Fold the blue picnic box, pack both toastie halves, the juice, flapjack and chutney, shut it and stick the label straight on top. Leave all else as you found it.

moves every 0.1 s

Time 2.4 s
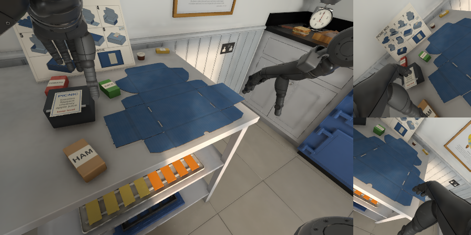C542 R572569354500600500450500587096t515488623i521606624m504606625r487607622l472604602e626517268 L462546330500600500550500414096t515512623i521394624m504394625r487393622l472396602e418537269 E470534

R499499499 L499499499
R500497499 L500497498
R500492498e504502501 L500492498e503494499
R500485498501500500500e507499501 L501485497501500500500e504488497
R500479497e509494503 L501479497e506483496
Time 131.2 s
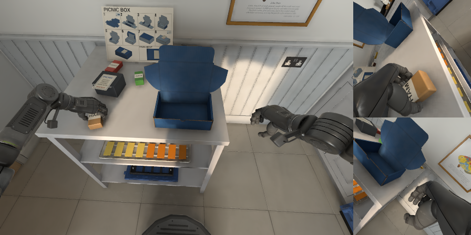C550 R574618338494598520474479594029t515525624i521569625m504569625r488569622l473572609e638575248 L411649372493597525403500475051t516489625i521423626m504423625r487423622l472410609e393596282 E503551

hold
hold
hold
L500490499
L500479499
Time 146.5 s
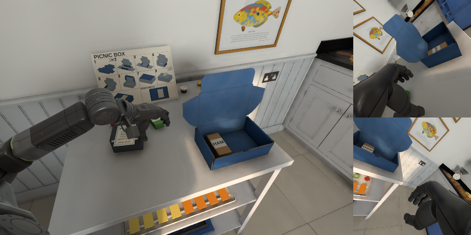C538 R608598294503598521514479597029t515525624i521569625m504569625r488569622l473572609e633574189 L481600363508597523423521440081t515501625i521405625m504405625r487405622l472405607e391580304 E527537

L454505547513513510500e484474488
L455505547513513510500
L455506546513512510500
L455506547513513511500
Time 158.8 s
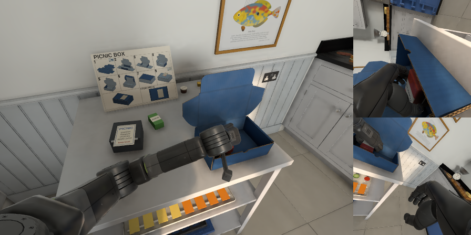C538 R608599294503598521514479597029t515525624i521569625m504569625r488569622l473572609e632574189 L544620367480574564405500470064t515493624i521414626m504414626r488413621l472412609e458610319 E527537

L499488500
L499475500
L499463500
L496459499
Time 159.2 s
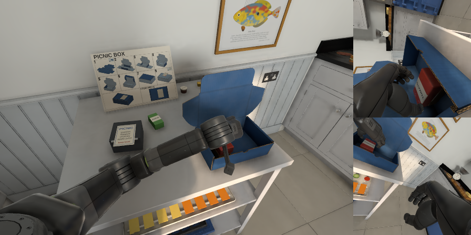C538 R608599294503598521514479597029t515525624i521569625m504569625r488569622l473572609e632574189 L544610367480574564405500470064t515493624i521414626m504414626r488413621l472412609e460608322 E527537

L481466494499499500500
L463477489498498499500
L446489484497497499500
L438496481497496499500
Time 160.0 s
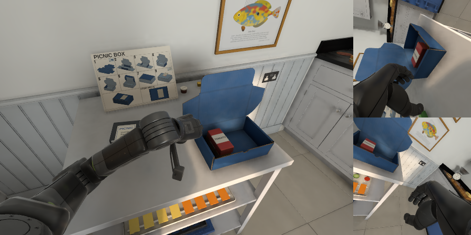C538 R608599294503598521514479597029t515525624i521569625m504569625r488569622l473572609e632574189 L504602354478579557408501462064t515493624i521414626m504414626r488413621l472412609e432607318 E527537

L446501497497496499500
L456502516496495499500
L469503539496495499500
L478503556496495499500
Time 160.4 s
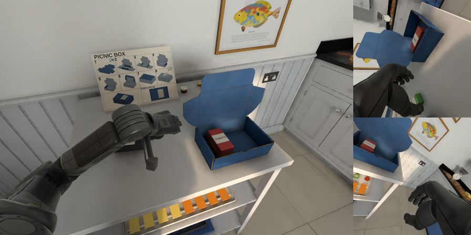C538 R608598294503598521514479597029t515525624i521569625m504569625r488569622l473572609e633574189 L489603362476582552410501457064t515493624i521414626m504414626r488413621l472412609e414602312 E527537

L483504564497496499500
L484504565497496499500
L484503565498496499500
L484503565498496498500
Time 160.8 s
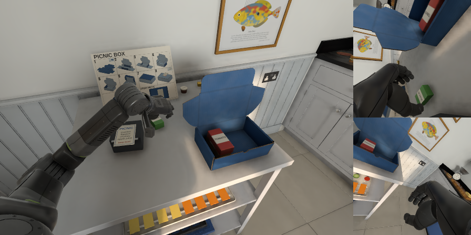C538 R608598294503598521514479597029t515525624i521569625m504569625r488569622l473572609e633574189 L482605387474585547413500452064t515493624i521414626m504414626r488413621l472412609e415599315 E527537

L484503565498496498500
L485503561498496499500
L490501540499498499500
L497500517
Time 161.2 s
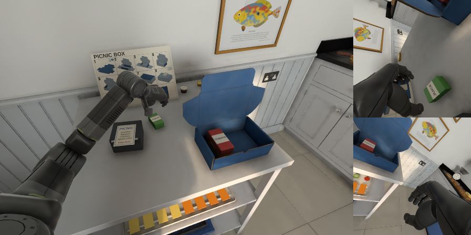C538 R608599293503598521514479597029t515525624i521569625m504569625r488569622l473572609e632574189 L476606407474587542415500448064t515493624i521414626m504414626r488413621l472412609e422595322 E527537

L500499502501500500500
hold
hold
L500512498t500505500i500495500m500495500r500495500l500496499
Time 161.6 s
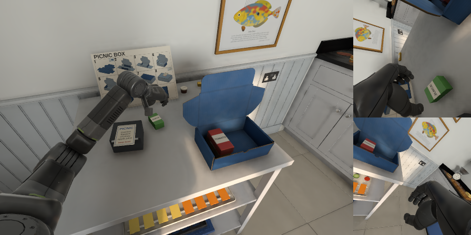C538 R608598294503598521514479597029t515525624i521569625m504569625r488569622l473572609e633574189 L477606407474586543415500448065t515493624i521414626m504413626r488413621l472411609e422595322 E527537

L499525498
L499533497l500496499
L499532498
L499532498
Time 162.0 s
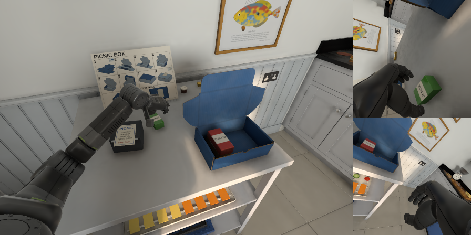C538 R608599294503598521514479597029t515525624i521569625m504569625r488569622l473572609e633574189 L476617406474586543415500448074t515498624i521409626m504409626r487408621l472408608e421599319 E527537

L500530499
L500525499
L500517500
L500509500
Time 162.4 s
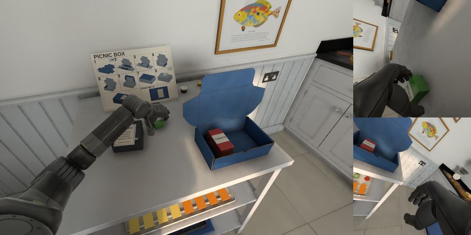C538 R608599294503598521514479597029t515525624i521569625m504569625r488569622l473572609e633574189 L476628406474586543415500448074t515498624i521409626m504409626r487408621l472408608e421603316 E527537

hold
hold
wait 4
L500498500
hold
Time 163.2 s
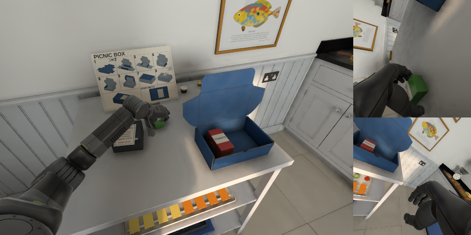C538 R608599294503598521514479597029t515525624i521569625m504569625r488569622l473572609e633574189 L476628406474586543415500448074t515498624i521409626m504409626r487408621l472408608e421603316 E527537

hold
hold
Lt500495500i500504500m500505500r500505500l500505501
hold
Lt500495500i500504500m500505500r500505500l500505500
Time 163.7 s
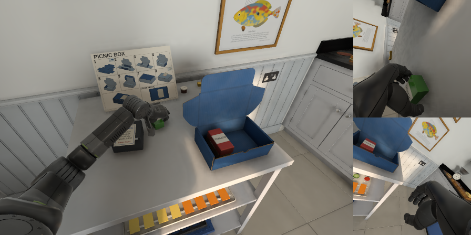C538 R608599294503598521514479597029t515525624i521569625m504569625r488569622l473572609e633574189 L476628406474586543415500448066t515494624i521412626m504413626r488413621l473415610e421603316 E527537

Lt500496500i500504500m500505500r500505500l499500499
Lt500496500i500504500m500505500r500505500l499498499
Lt500496500i500504500m500505500r500505500l499497498
Lt500496500i500504500m500505500r500505500l499497498
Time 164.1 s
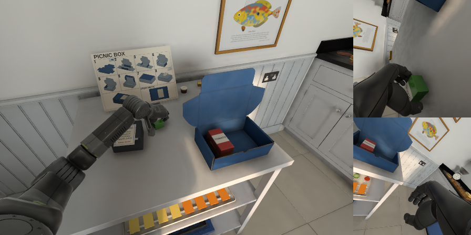C538 R608599294503598521514479597029t515525624i521569625m504569625r488569622l473572609e633574189 L476628406474586543415500448056t515489624i521417626m504419626r488419621l473418611e421603316 E527537

Lt500496500i500505500m500505500r500505500l499496498
Lt500496500i500505500m500506500r500505500l499492498
Lt500496500i500505500m500506500r500505500
Lt500496500i500505500m500500499r500505500
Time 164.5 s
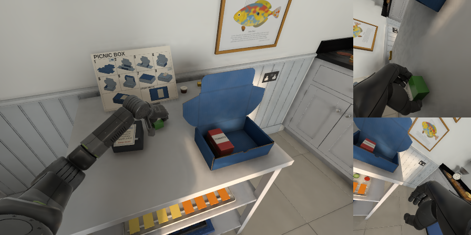C538 R608599294503598521514479597029t515525624i521569625m504569625r488569622l473572609e633574189 L476628406474586543415500448045t515485624i521423626m504425626r488425621l473411609e421603316 E527537

Lt500496500i500505500r500505500
Lt500501500i500506500m500498500r499500500
Lt500497499i500502499m500501500r500501500
Lt500490499i500504499m500504500r500501500
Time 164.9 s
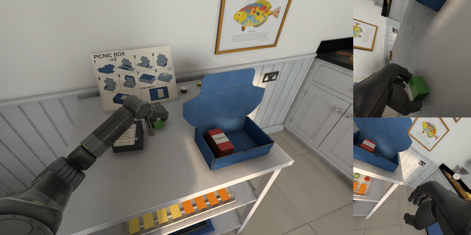C538 R608599294503598521514479597029t515525624i521569625m504569625r488569622l473572609e633574189 L476628406474586543415500448045t515485624i521426625m504424625r487426622l472410609e421603316 E527537

Lt501482497i500506498m500505499r501502500
Lt501482497i500508499m500504499r500503499
L500499499t501482497i500510498m500505499
Lt501483497
hold
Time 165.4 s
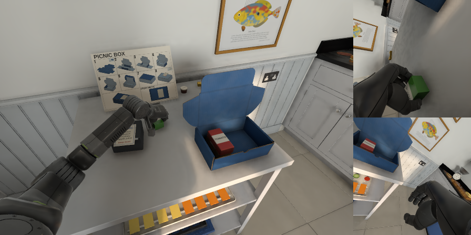C538 R608599294503598521514479597029t515525624i521569625m504569625r488569622l473572609e633574189 L476628406474586543415500448041t516482624i521426625m504426625r487426621l472410609e421603316 E527537

hold
L499490500499501500500
L499479500
L499463500
L500452500
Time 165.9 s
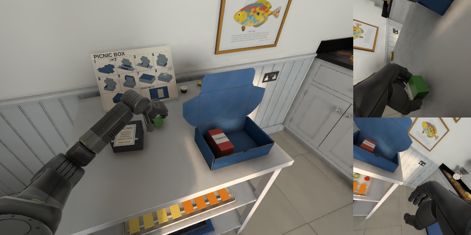C538 R608599294503598521514479597029t515525624i521569625m504569625r488569622l473572609e633574189 L476621406474587543414500449041t516482624i521426625m504426625r487427621l472410609e421600318 E527537

L500446500
L501448496
L509466478500501500500t499483497
L518484458500502500500
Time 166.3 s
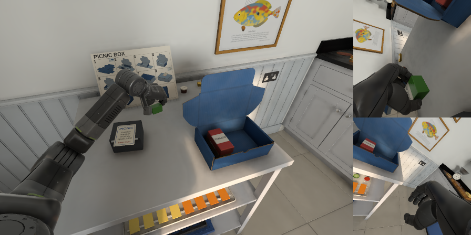C538 R608599294503598521514479597029t515525624i521569625m504569625r488569622l473572609e633574189 L477604405474587543414500449041t516482624i521426625m504426625r487427621l472410609e421594322 E527537

L524496445500503500500
L523499442500503500500
L521500440499503500500
L519500440499503500500e498512490
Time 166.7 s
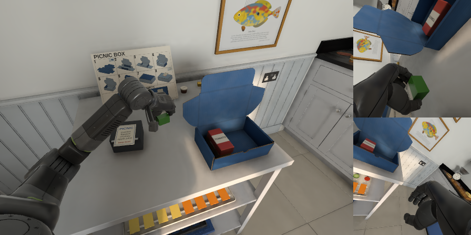C538 R608599294503598521514479597029t515525624i521569625m504569625r488569622l473572609e633574189 L487602382476587544412500453041t516482624i521426625m504426625r487427621l472410609e418598318 E527537

L518500440499503500500
L518500440499503500500
L518500439499503500500
L521500445500503500500
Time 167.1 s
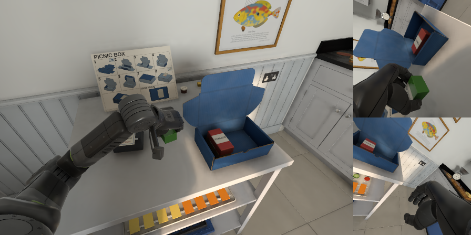C538 R608599294503598521514479597029t515525624i521569625m504569625r488569622l473572609e633574189 L494602358478587545410500456041t516482624i521426625m504426625r487427621l472410609e419602316 E527537

L533499472500503500500
L547499502499503500500
L556500521499503500500
L558500525500503500500
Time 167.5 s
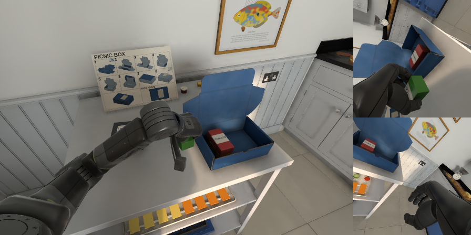C538 R608599294503598521514479597029t515525624i521569625m504569625r488569622l473572609e633574189 L511602355480587545408499460041t516482624i521426625m504426625r487427621l472410609e435605321 E527537

L557499525500504500500
L557499524500504499500
L557499524500504499500
L557499525501503499500
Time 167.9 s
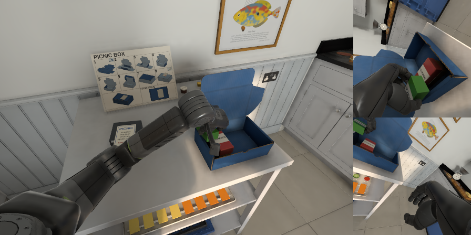C538 R608599294503598521514479597029t515525624i521569625m504569625r488569622l473572609e632574189 L530603363481587546407499464041t515482624i521426625m504426625r487427621l472410609e455602326 E527537

L557498525501503499500
L556499524501504499500
L556499525501504499500
L552499523501503499500
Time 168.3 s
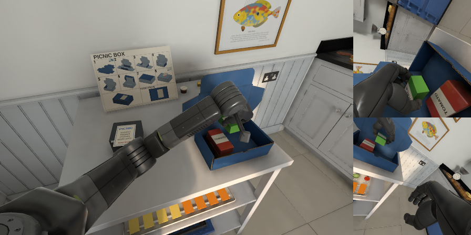C538 R608599294503598521514479597029t515525624i521569625m504569625r488569622l473572609e632574189 L553603373483587546405499468041t515482624i521426625m504426625r487427621l472410609e474595328 E527537

L535498515
hold
L500499501
hold
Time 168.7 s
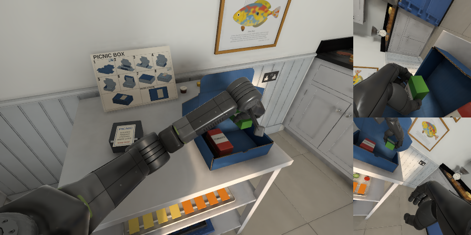C538 R607599294503598521514479597029t515525624i521569625m504569625r488569622l473572609e632575189 L564603378484587547405499469041t515482624i521426625m504426625r487427621l472410609e481591328 E527537

hold
hold
L500515500
L499530500
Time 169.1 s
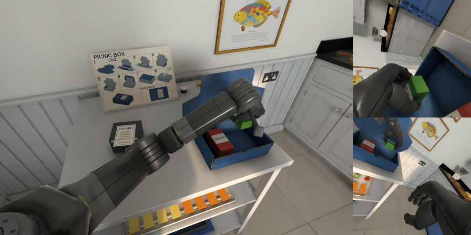C538 R608599294503598521514479597029t515525624i521569625m504569625r488569622l473572609e632574189 L564603379485587547405500470041t515482624i521426625m504426625r487427621l472410609e481592327 E527537

L498541500
L498539500
L499537499500501500500
L499531499
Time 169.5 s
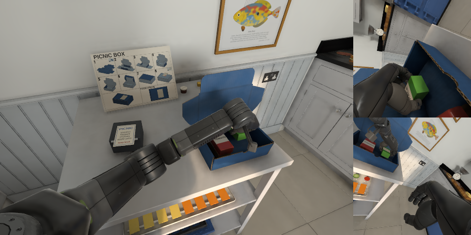C538 R608599294503598521514479597029t515525624i521569625m504569625r488569622l473572609e632575189 L565620379485587547405499470041t515482624i521426625m504426625r487427621l472410609e479599324 E527537

L499523499t499483497r501502500
L499516499
L499508499
hold
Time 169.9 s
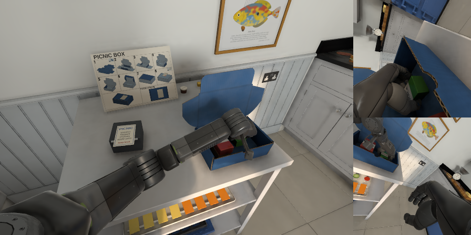C538 R608599294503598521514479597029t515525624i521569625m504569625r488569622l473572609e632575189 L565627379485587547405500470041t515482624i521426625m504426625r488427621l472410609e478602322 E527537

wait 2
Lt500491499i500505500m501503500r500501500
Lt501500500i501500500m500500501r500501500
Lt500501500i500499500m500499500r500499500l500499500
Lt500501500i500498500m500498500r500498500l500498499
Lt500502500i500498500m500498499r500497500l500497499
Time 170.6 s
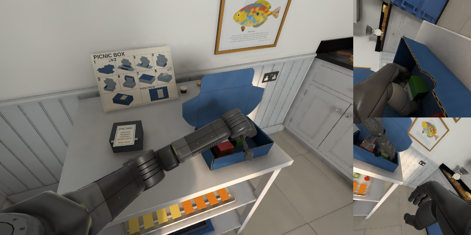C538 R608599294503598521514479597029t515525624i521569625m504569625r488569622l473572609e632575189 L565628379485587547405499470045t515484624i521424625m504424626r488425622l473410609e478602322 E527537

Lt500503500i500497500m500497500r500497500l500496499
Lt500504500i500495500m500495500r500494500l499495498
Lt500502500l500498499
Ll500499500
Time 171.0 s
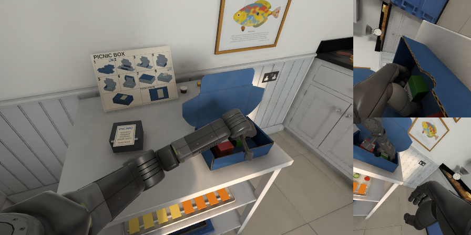C538 R608599294503598521514479597029t515525624i521569625m504569625r488569622l473572609e632575189 L564628379485587547405499470053t515488624i521419625m504419625r488419622l473408608e478602322 E527537

Ll500501500
Ll500501500
L499499500l500503501
Ll500503501
Ll500504501
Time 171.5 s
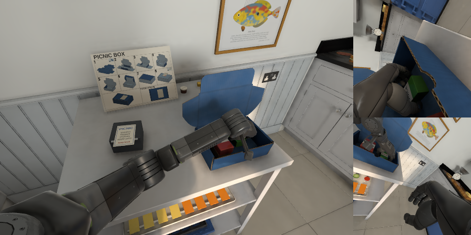C538 R608599294503598521514479597029t515525624i521569625m504569625r488569622l473572609e632575189 L565628379485587547405499470054t515488624i521419625m504419625r488418621l473411609e478602322 E527537

Ll499501500
Ll499502500
hold
Ll500503500
L498499499
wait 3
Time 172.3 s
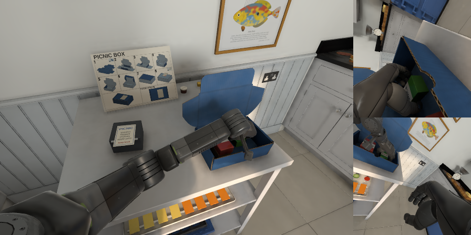C538 R608599294503598521514479597029t515525624i521569625m504569625r488569622l473572609e632575189 L564628379485587547405499470054t515488624i521419625m504419625r488418621l472416609e478602322 E527537

L498487500
L498475500
L499462500
L499455500
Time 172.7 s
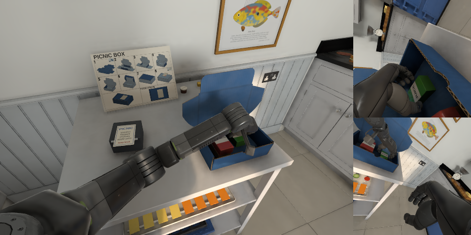C538 R608599294503598521514479597029t515525624i521569625m504569625r488569622l473572609e632575189 L564620379485587547405499470054t515488624i521419625m504419625r488418621l472416609e478599324 E527537

L498450499
L493450498499499499500
L473465491496496495500
L451482484494492492500
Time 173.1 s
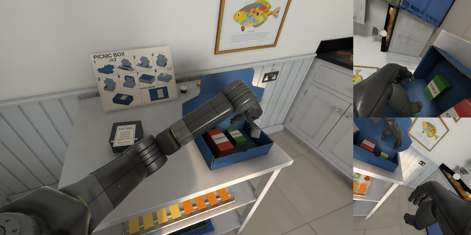C538 R608599294503598521514479597029t515525624i521569625m504569625r488569622l473572609e632574189 L563604378486587547405501470054t515488624i521419625m504419625r488418621l472416609e478593328 E527537

L436495480492490490500
L435496479491489489500
L434497479491489489500
L435497478491489490500
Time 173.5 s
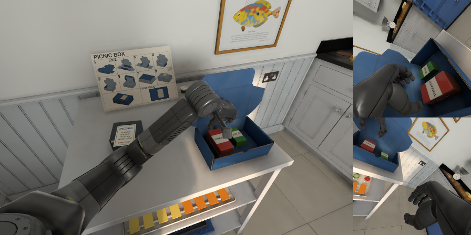C538 R608599294503598521514479597029t515525624i521569625m504569625r488569622l473572609e632575189 L540601370493593536410510457054t515488624i521419625m504419625r488418621l472416609e458604325 E527537

L435497478491490490500
L435496478491490490500
L435497479491490490500
L435497479491489490500
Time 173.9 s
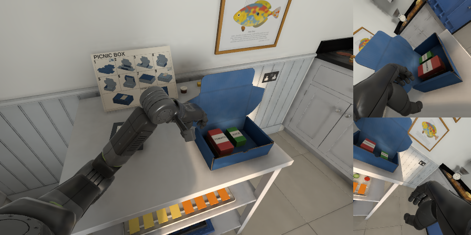C538 R608599294503598521514479597029t515525624i521569625m504569625r488569622l473572609e632574189 L516600361503597526419518444054t515488624i521419625m504419625r488418621l472416609e438610317 E527537

L435497479490489490500
L440497480491490490500
L460498487494494494500
L482500494
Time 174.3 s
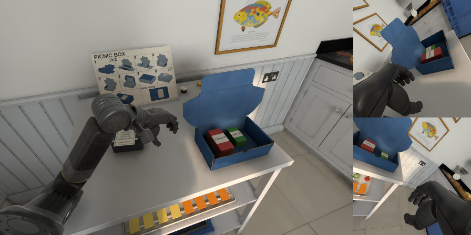C538 R608599294503598521514479597029t515525624i521569625m504569625r488569622l473572609e633574189 L491598352515598516431521431054t515488624i521419625m504419625r488418621l472416609e421614305 E527537

hold
hold
hold
hold
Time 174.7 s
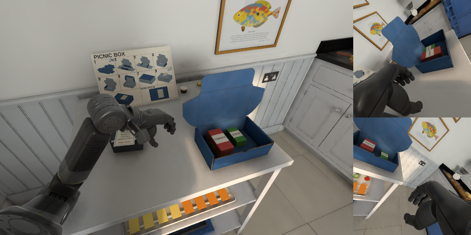C538 R608599294503598521514479597029t515525624i521569625m504569625r488569622l473572609e632574189 L490599351514598515431521431054t515488624i521419625m504419625r488418621l472416609e419614304 E527537

hold
L500500501
hold
hold
L500500501
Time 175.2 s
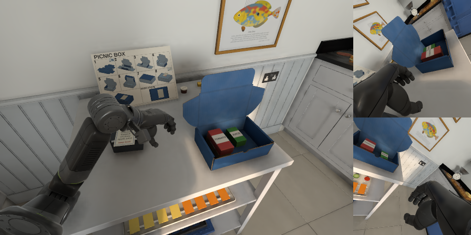C538 R608599294503598521514479597029t515525624i521569625m504569625r488569622l473572609e633574189 L490599352514598515431520431054t515488624i521419625m504419625r488418621l472416609e420613304 E527537

hold
hold
B501499501
B502495503
B504490507
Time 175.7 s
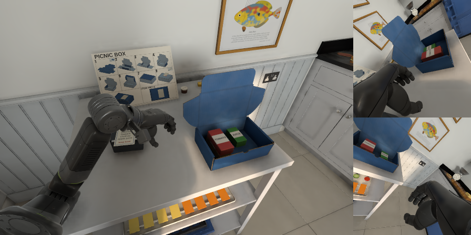C538 R608598294504598521514479597029t515525624i521569625m504569625r488569622l473572609e633574189 L491599352515598514431521431054t515488624i521419625m504419625r488418621l472416609e420614304 E527537

B506485511
B508480515
B510475519
B512470523
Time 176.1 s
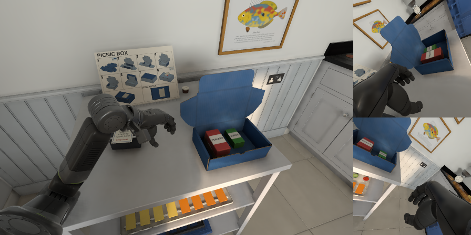C538 R608598294503598521514479597029t515525624i521569625m504569625r488569622l473572609e633574189 L491599352515598515431521431054t515488624i521419625m504419625r488418621l472416609e420614304 E527537

B515465527
B516461530
B518456533
B520453535
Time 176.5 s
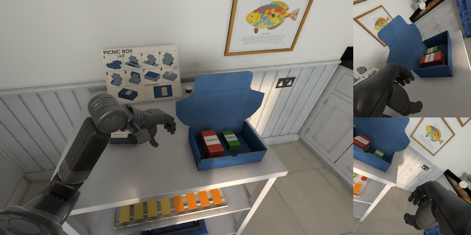C538 R608598294503598521514479597029t515525624i521569625m504569625r488569622l473572609e630574188 L491599352515598515431521431054t515488624i521419625m504419625r488418621l472416609e419614306 E527537

B522449538
B524446541
B525443544
B526440546
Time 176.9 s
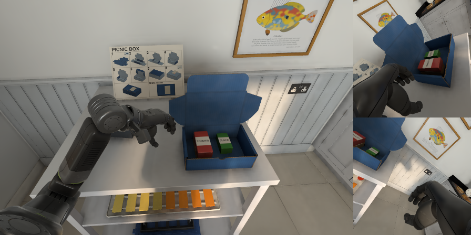C538 R608598294503598521514479597029t515525624i521569625m504569625r488569622l473572609e629574187 L491599352515598515431521431054t515488624i521419625m504419625r488418621l472416609e418614306 E527537

B527438547
B528436548
B529434550
B530433552
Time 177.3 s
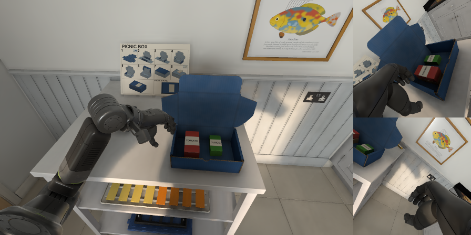C538 R608598294503598521514479597029t515525624i521569625m504569625r488569622l473572609e628574187 L491599352515598515431521431054t515488624i521419625m504419625r488418621l472416609e418614306 E527537

B530433552
B530432552
B531431553
B530432552
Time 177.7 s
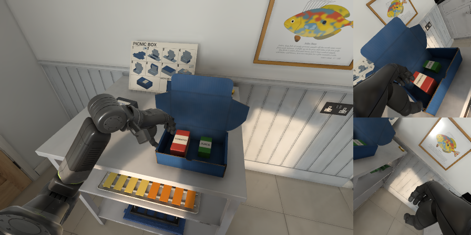C538 R608599294503598521514479597029t515525624i521569625m504569625r488569622l473572609e632574190 L490599352514598515431521431054t515488624i521419625m504419625r488418621l472416609e419614305 E527537

B531431552
B530433551
B529435550
B528437548
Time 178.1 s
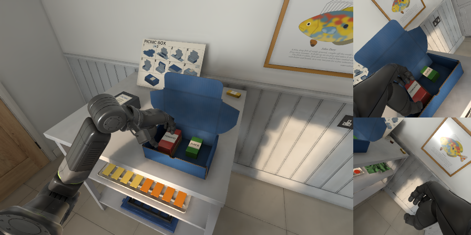C538 R608599294503598521514479597029t515525624i521569625m504569625r488569622l473572609e628574188 L490599352514598515431520431054t515488624i521419625m504419625r488418621l472416609e417614306 E527537

B527439546
B525442544
B524443544
B523448540
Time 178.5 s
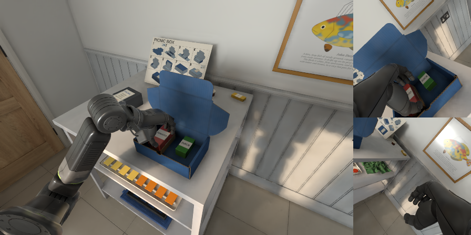C538 R608599294503598521514479597029t515525624i521569625m504569625r488569622l473572609e628574188 L490599352514598515431520431054t515488624i521419625m504419625r488418621l472416609e417614306 E527537

B522450538
B520454535
B517458532
B516462529
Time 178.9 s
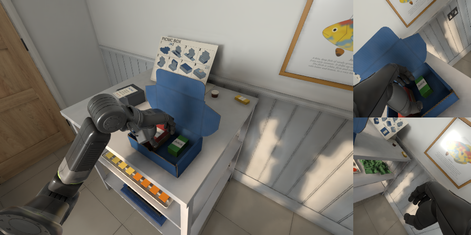C538 R608599294503598521514479597029t515525624i521569625m504569625r488569622l473572609e629575188 L490599352514598515431520431054t515488624i521419625m504419625r488418621l472416609e418614305 E527537

B514466525
B512472521
B510476518
B507481515
